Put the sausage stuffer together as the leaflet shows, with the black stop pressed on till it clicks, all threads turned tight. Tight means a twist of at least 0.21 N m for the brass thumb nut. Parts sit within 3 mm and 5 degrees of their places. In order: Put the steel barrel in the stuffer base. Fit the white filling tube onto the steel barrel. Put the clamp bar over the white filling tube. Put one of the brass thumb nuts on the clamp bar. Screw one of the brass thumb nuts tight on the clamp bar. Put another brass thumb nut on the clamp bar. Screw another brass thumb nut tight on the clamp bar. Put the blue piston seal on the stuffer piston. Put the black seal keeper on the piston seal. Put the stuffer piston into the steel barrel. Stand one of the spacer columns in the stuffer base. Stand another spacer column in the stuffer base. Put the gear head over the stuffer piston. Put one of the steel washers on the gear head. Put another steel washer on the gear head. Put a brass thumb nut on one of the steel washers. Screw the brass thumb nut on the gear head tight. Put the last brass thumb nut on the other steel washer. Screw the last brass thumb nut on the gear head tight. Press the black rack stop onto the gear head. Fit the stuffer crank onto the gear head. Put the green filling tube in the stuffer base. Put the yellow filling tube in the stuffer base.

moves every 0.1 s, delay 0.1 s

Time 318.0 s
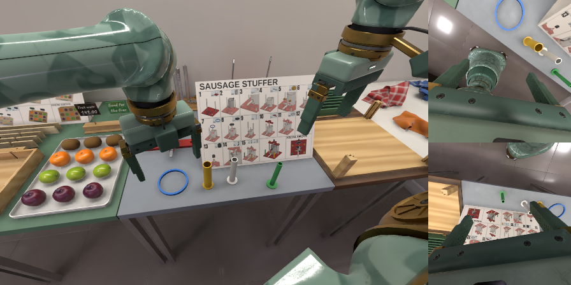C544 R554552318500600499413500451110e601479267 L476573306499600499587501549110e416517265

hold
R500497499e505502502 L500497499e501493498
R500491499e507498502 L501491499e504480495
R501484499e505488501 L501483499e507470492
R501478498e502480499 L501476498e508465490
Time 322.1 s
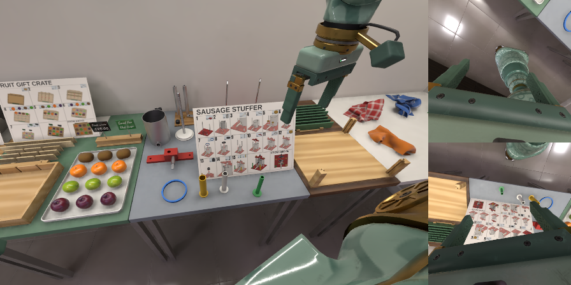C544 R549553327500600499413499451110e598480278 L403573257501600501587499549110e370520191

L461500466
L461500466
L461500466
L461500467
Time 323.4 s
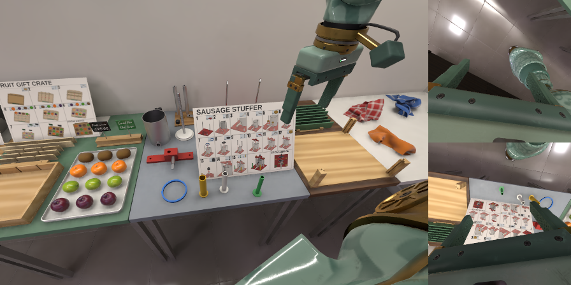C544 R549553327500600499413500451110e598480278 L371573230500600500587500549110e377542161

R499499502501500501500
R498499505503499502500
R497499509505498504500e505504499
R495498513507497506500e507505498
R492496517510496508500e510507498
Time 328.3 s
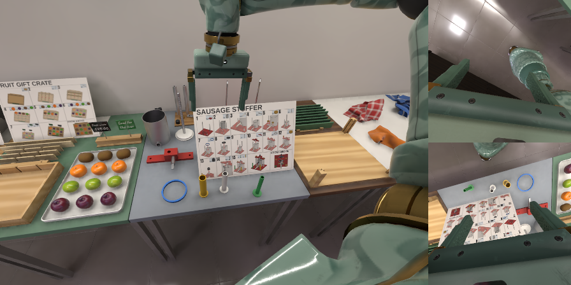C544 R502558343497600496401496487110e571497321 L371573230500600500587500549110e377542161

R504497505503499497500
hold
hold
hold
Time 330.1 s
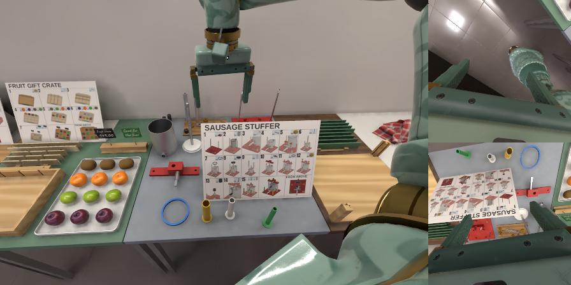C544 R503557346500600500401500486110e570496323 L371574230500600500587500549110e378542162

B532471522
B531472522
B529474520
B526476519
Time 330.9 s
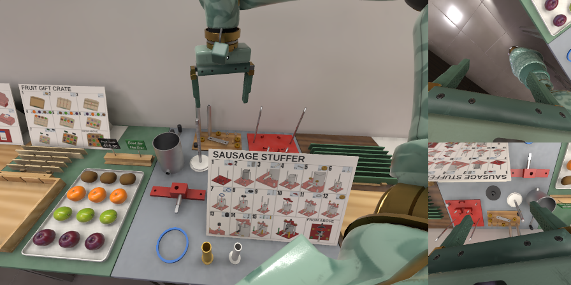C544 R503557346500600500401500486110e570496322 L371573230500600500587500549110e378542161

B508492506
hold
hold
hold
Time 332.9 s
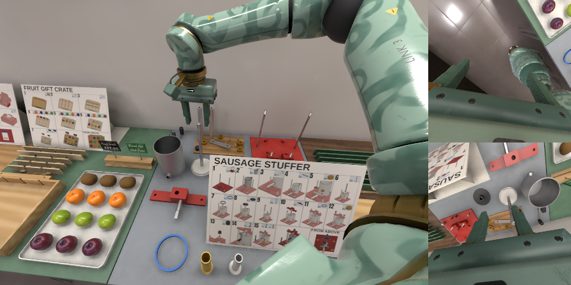C544 R483582353501600499405501531045e548510331 L371574230500600500587500549110e377542161

R463545511501524501500
R463544511502523501500
R463543511502523501500
R467538510501520501500
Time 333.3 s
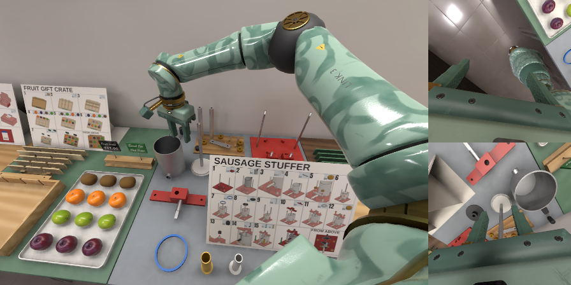C544 R467600358501600499421501561045e530524332 L371574230500600500587500549110e377542161

R473532508501517501500
R482521506501512501500
R489512504501507501500
R495505502501503501500
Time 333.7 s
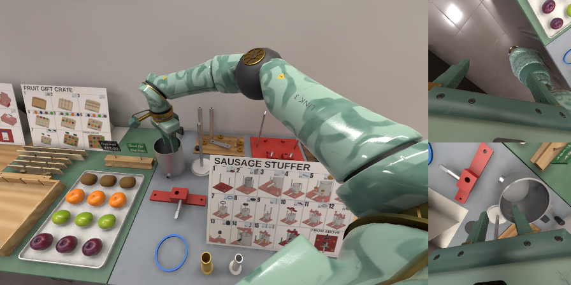C544 R459610360500600499434501575045e520534330 L371574230500600500587500549110e377542161

hold
R500500500
hold
R501501500
R503504500500501500500
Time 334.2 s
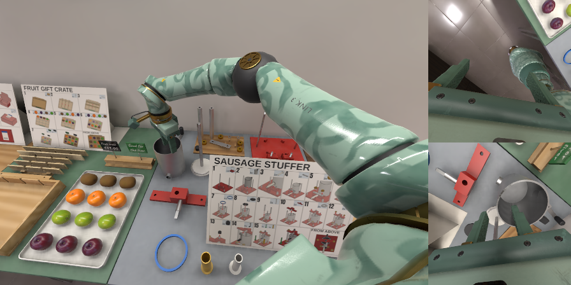C544 R458611361500600500434500575045e519534330 L371574230500600500587500549110e377542161

R505509500
R507516501501501501500
R507522501501502502500
R505523500
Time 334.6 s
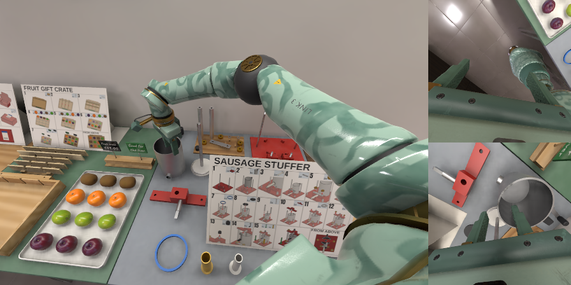C544 R460616361499600500435499576045e522538331 L371574230500600500587500549110e377542161

R503522500
R501518500
R501514499
hold
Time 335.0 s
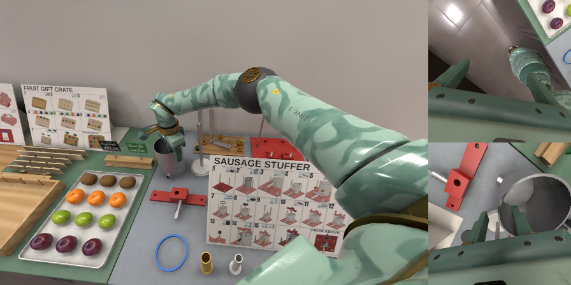C544 R461625361498600500436499577045e521543331 L371574230500600500587500549110e377542161

R500502500
hold
R500499499500500500460
R500499500500500500460
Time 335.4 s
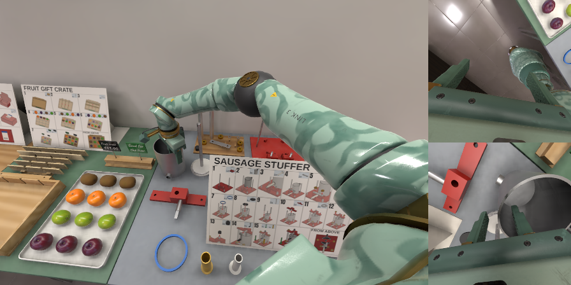C544 R461626361498600500436499577045e521543331 L371574230500600500587500549110e377542161

R501499500500500500460
hold
hold
hold
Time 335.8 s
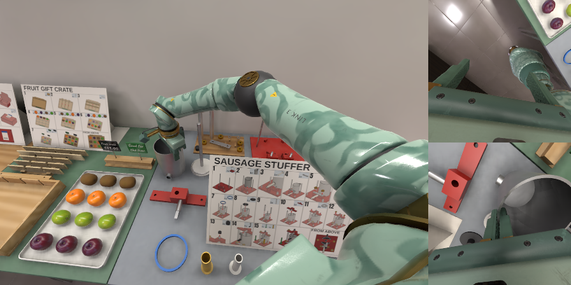C544 R461626361498600500436499577004e521543331 L371574230500600500587500549110e377542161

R500493500
R500485499
R499469496
R500455491
R502445484
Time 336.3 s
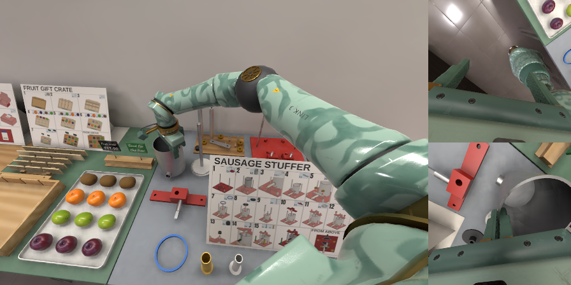C544 R461618359499600499436500577004e523536331 L371574230501600500587500549110e377542161

R504441478e517455500 Le500501500
R506439477501500501500e518453497
R509439478
R514440479
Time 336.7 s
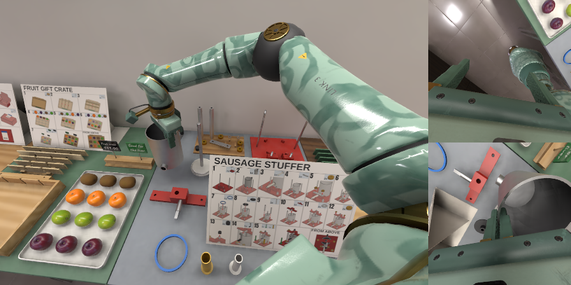C544 R463595351499600500436499577004e531517331 L371574230501600500587500549110e377542161

R519439482
R526441485
R531444488
R538448492
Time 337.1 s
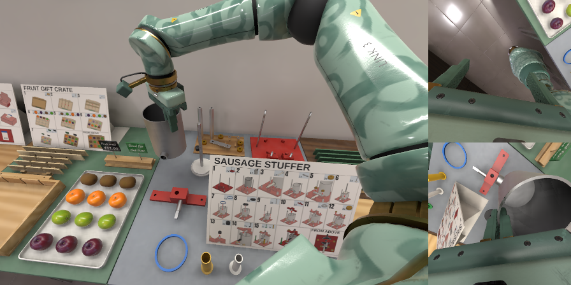C544 R473571343499600500436500577004e544503327 L371574230501600500587500549110e377542161

R544452497
R550458501
R554463504
R556471508
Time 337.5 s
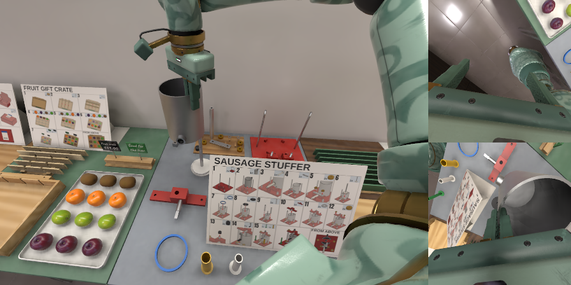C544 R492553342499600499436500577004e564496322 L371574230501600500587500549110e377542161

R558476510501500500500e550504488
R560483513e550516491
R561488515e549524492
R561495517e546528492
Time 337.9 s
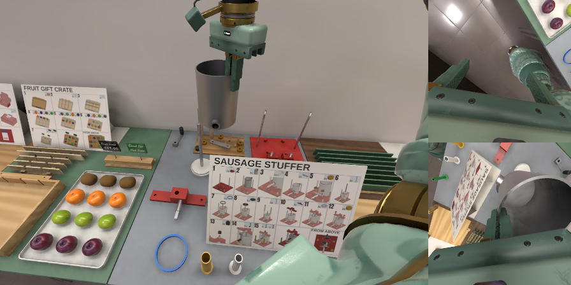C544 R516546346499600500436500576004e584501318 L371574230501600500587499549110e377542161

R561500518e542530491
R559506520e537532491
R558511521e532534491
R556518523
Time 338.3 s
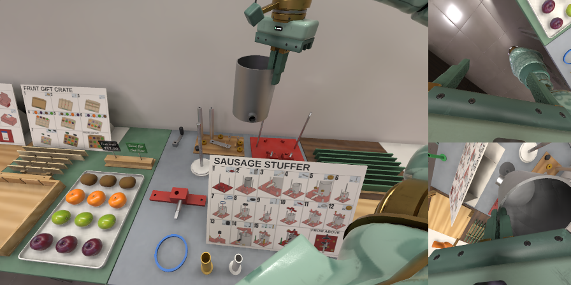C544 R541548354499600500435499576004e599514314 L371574230500600500587500549110e377542161

R553524524
R549530524
R545534524500500500500
R540540525
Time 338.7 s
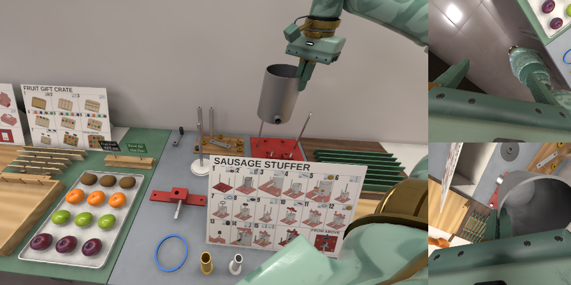C544 R562559364499600500435499576004e607524310 L371573230500600500587500549110e377542161

R536544526
R530548525e503520502
R526550525
R521552524501499500500
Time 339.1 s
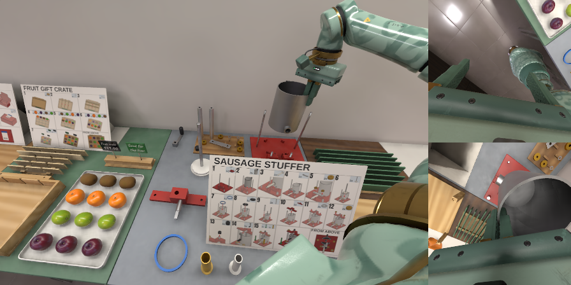C544 R576579375499600499435500576004e608532311 L371573230500600500587500549110e377542161

R517552524
R512549521
R509543518
R506530513
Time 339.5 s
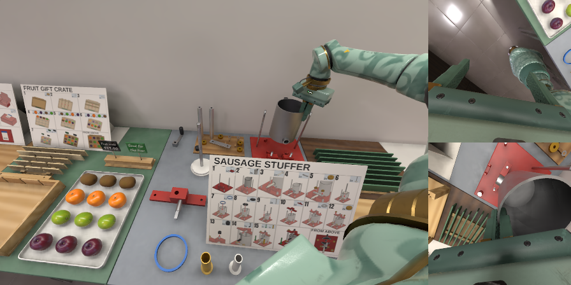C544 R582601385498600499435500576004e602535317 L371573230500600500587500549110e377542161

R504517508
R501506504
hold
hold
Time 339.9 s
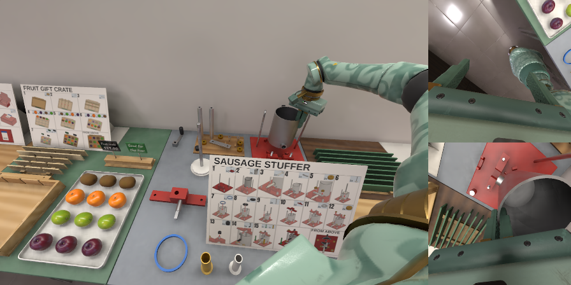C544 R584609388499600499435500576004e599537320 L371573230500600500587500549110e377542161

hold
R500498500
R500499500502500501500
R499504501502499501500
R498509502502499501500
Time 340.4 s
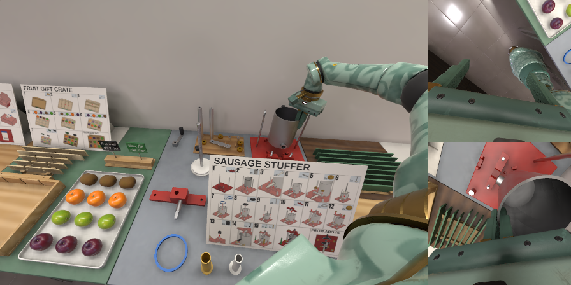C544 R584609388499600501435499576004e600537319 L371573230500600500587500549110e377542161

R498512503502499501500
R498512503
R499507501502500501500
hold
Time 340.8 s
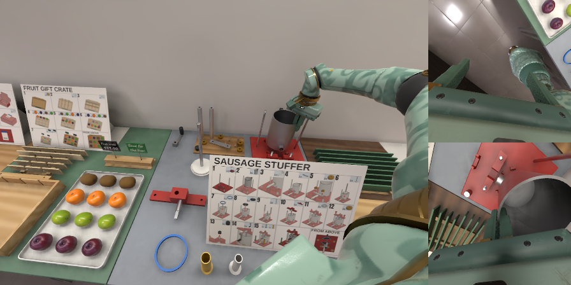C544 R583615389498600502434498575004e598539321 L371573230500600500587500549110e377542161

hold
hold
hold
hold
hold
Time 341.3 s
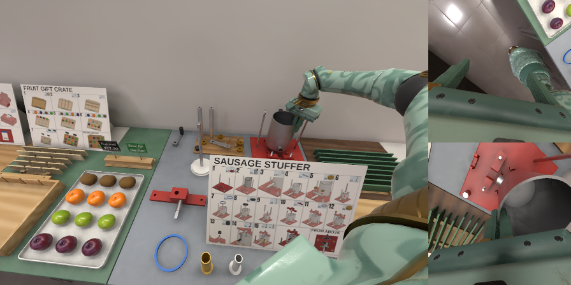C544 R583615389498600502435497576004e598539320 L371573230500600500587500549110e377542161

R499496500
hold
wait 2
R500498499
R501500499
